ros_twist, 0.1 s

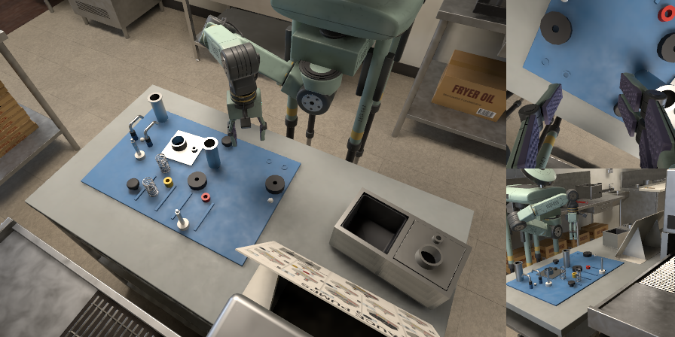R 517 -83 1071, -1 1 -100, 55 -83 -1, 65. Base. Camera 1031 275 1774, -49 -33 -81, -50 86 -5

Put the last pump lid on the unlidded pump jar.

twist: {linear: {x: 0.010, y: -0.240, z: -0.039}, angular: {x: 0.01, y: 0.01, z: -0.38}}
gripper: {position: 0.065}
cmd_vel: {linear: {x: 0.000, y: 0.000}, angular: {z: 0.00}}
